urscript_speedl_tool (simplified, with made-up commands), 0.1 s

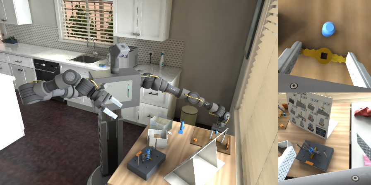R -94 527 900, 81 57 -11, -13 0 -99, 110. L 661 991 1279, -29 86 -41, -81 0 58, 79. Base. Camera 1016, 2 42 91, 100 -4 0

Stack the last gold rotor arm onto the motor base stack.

right: speedl(in_tool([0.000, 0.000, 0.000, 0.00, 0.00, 0.00]), a=5)
right: rq_move(0)
left: speedl(in_tool([0.060, 0.015, -0.023, 0.00, 0.00, 0.00]), a=5)
left: rq_move(85)
set_base([0.000, 0.000, 0.00])
